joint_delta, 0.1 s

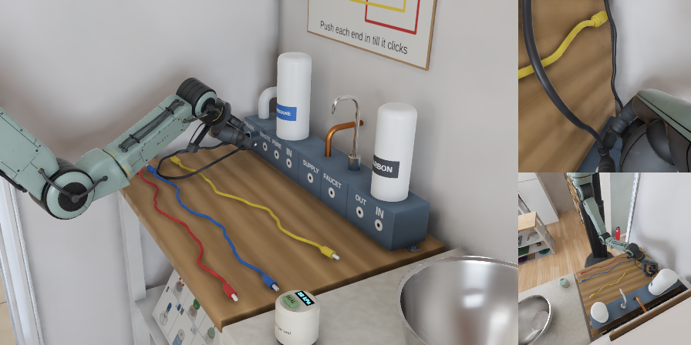R joints -38 29 87 20 -66 -96, 638 488 907, 77 18 -62, -36 92 -18, 1, tips 18 41 128, 24 69 131, 8 54 76, -14 52 67. Torso joints 594. Base. Camera 568 -889 1465, 6 91 -41, 100 -7 0

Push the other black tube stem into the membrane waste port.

R510523448531515463499t502516492i504482489m500500500r500500500 B500500500
